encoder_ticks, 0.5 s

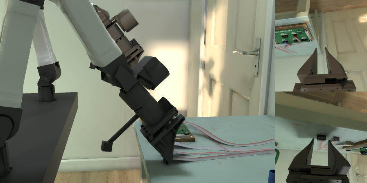R joints 23 15 134 -9 99 12, 426 -166 23, 65 10 -75, -14 99 1, 40. L joints 7 -12 129 27 93 5, 381 265 143, 61 -2 -79, 3 100 -1, 23. Camera 286 -923 348, 9 97 -21, 100 -9 0
2307,2215,3574,1946,3177,2182,40,2130,1906,3511,2351,3107,2104,23

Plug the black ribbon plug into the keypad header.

2307,2216,3569,1952,3174,2178,14,2130,1906,3511,2351,3107,2104,23
